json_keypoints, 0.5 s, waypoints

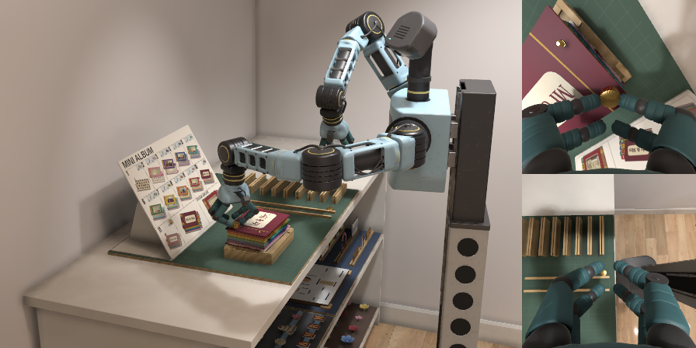R 284 -101 1029, -7 -47 -88, -99 15 0, 11, tips 19 -13 130, 19 14 131, -19 14 131, -19 -14 131. L 527 251 908, 6 -8 -99, 80 60 -1, 16, tips 19 17 109, 19 -16 108, -19 -11 107, -19 11 107. Base. Camera 57 2023 1669, 20 -93 -32, -98 -21 0
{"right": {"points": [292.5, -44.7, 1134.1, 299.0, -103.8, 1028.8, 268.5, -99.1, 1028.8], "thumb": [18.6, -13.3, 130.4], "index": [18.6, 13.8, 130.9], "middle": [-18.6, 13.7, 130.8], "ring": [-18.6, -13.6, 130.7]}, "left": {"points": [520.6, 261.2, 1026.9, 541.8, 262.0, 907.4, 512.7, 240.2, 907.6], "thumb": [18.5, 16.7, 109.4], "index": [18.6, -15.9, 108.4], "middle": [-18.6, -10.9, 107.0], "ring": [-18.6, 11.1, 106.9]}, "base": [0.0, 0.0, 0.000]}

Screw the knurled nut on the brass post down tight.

{"right": {"points": [292.1, -44.9, 1134.2, 298.9, -103.9, 1028.8, 268.3, -99.3, 1028.8], "middle": [-18.6, 13.1, 130.7], "ring": [-18.6, -13.0, 130.9]}, "left": {"points": [509.8, 259.0, 1026.9, 515.4, 244.0, 907.5, 495.0, 250.6, 907.6], "thumb": [18.5, 13.1, 107.7], "index": [18.6, -12.5, 106.8], "middle": [-18.6, -10.4, 106.4], "ring": [-18.6, 10.5, 106.3]}}
